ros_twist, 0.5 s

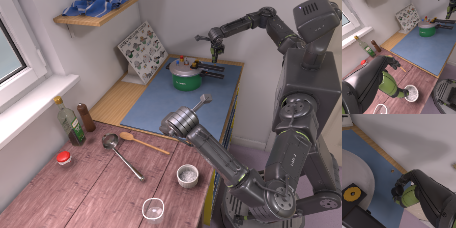R 459 -393 160, -2 1 -100, 9 -100 -1, 23, tips 14 27 124, 24 66 126, 6 65 125, -10 41 57, -22 41 52. L 400 352 284, -17 -29 -94, -87 50 0, 74, tips 15 -2 124, 23 -91 125, 6 -91 125, -10 -40 66, -21 -39 59. Base. Camera 194 870 877, 32 -67 -67, -93 -36 -7

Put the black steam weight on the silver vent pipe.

right_twist: {linear: {x: 0.181, y: 0.102, z: 0.126}, angular: {x: 0.00, y: 0.01, z: 0.89}}
right_gripper: {position: 0.008}
right_thumb: {thumb_x: 0.000, thumb_y: 0.000, thumb_z: 0.000}
right_index: {index_x: 0.000, index_y: 0.000, index_z: 0.000}
right_middle: {middle_x: 0.000, middle_y: 0.000, middle_z: 0.000}
right_ring: {ring_x: 0.000, ring_y: 0.003, ring_z: -0.002}
right_little: {little_x: 0.000, little_y: 0.000, little_z: 0.000}
left_twist: {linear: {x: 0.000, y: 0.001, z: 0.000}, angular: {x: 0.00, y: 0.00, z: 0.00}}
left_gripper: {position: 0.075}
left_thumb: {thumb_x: 0.000, thumb_y: 0.000, thumb_z: 0.000}
left_index: {index_x: 0.000, index_y: 0.000, index_z: 0.000}
left_middle: {middle_x: 0.000, middle_y: 0.000, middle_z: 0.000}
left_ring: {ring_x: 0.000, ring_y: 0.000, ring_z: 0.000}
left_little: {little_x: 0.000, little_y: 0.000, little_z: 0.000}
cmd_vel: {linear: {x: 0.000, y: 0.000}, angular: {z: 0.000}}
